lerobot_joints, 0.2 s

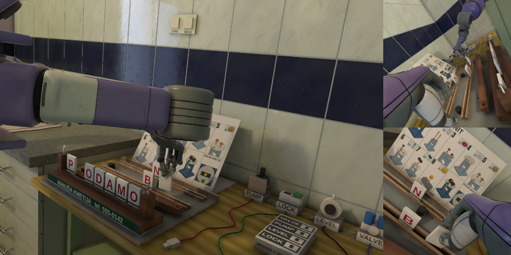R joints 114 42 -99 102 50 -62 69, 584 -122 108, 0 -1 -100, 100 8 0, 4, tips 15 35 124, 24 53 125, 6 55 125, -10 40 64. L joints 102 77 -77 95 131 -51 -59, 514 286 191, 15 -26 -95, -48 82 -30, 36, tips 15 -21 124, 24 -72 126, 7 -73 125, -10 -40 66. Torso joints 416. Base. Camera -95 -699 446, 79 58 -21, 61 -79 11
{"right_j1.pos": 114.0, "right_j2.pos": 41.6, "right_j3.pos": -99.4, "right_j4.pos": 102.5, "right_j5.pos": 49.9, "right_j6.pos": -62.2, "right_j7.pos": 69.0, "right_grip.pos": 4, "right_thumb_x.pos": 14.8, "right_thumb_y.pos": 35.0, "right_thumb_z.pos": 124.0, "right_index_x.pos": 23.8, "right_index_y.pos": 53.0, "right_index_z.pos": 125.4, "right_middle_x.pos": 6.3, "right_middle_y.pos": 54.7, "right_middle_z.pos": 124.9, "right_ring_x.pos": -10.4, "right_ring_y.pos": 40.4, "right_ring_z.pos": 63.9, "left_j1.pos": 101.6, "left_j2.pos": 77.0, "left_j3.pos": -77.3, "left_j4.pos": 95.0, "left_j5.pos": 131.1, "left_j6.pos": -51.1, "left_j7.pos": -59.5, "left_grip.pos": 37, "left_thumb_x.pos": 15.1, "left_thumb_y.pos": -21.4, "left_thumb_z.pos": 124.5, "left_index_x.pos": 23.7, "left_index_y.pos": -72.0, "left_index_z.pos": 125.7, "left_middle_x.pos": 6.7, "left_middle_y.pos": -72.8, "left_middle_z.pos": 125.5, "left_ring_x.pos": -9.9, "left_ring_y.pos": -40.4, "left_ring_z.pos": 66.0, "t1.pos": 416.0, "forward.pos": 0.0, "left.pos": 0.0, "turn_left.pos": 0.0}

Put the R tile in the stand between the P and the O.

{"right_j1.pos": 116.2, "right_j2.pos": 43.3, "right_j3.pos": -98.4, "right_j4.pos": 105.2, "right_j5.pos": 58.1, "right_j6.pos": -55.0, "right_j7.pos": 51.5, "right_grip.pos": 0, "right_thumb_x.pos": 17.0, "right_thumb_y.pos": 50.4, "right_thumb_z.pos": 118.7, "right_index_x.pos": 22.0, "right_index_y.pos": 44.5, "right_index_z.pos": 122.3, "right_middle_x.pos": 6.0, "right_middle_y.pos": 47.7, "right_middle_z.pos": 121.0, "right_ring_x.pos": -10.4, "right_ring_y.pos": 40.4, "right_ring_z.pos": 61.0, "left_j1.pos": 101.6, "left_j2.pos": 77.0, "left_j3.pos": -77.3, "left_j4.pos": 95.0, "left_j5.pos": 131.1, "left_j6.pos": -51.1, "left_j7.pos": -59.5, "left_grip.pos": 38, "left_thumb_x.pos": 15.2, "left_thumb_y.pos": -21.7, "left_thumb_z.pos": 124.6, "left_index_x.pos": 23.7, "left_index_y.pos": -72.0, "left_index_z.pos": 125.7, "left_middle_x.pos": 6.7, "left_middle_y.pos": -72.9, "left_middle_z.pos": 125.5, "left_ring_x.pos": -9.9, "left_ring_y.pos": -40.2, "left_ring_z.pos": 65.8, "t1.pos": 416.1, "forward.pos": 0.1, "left.pos": 0.1, "turn_left.pos": 0.0}
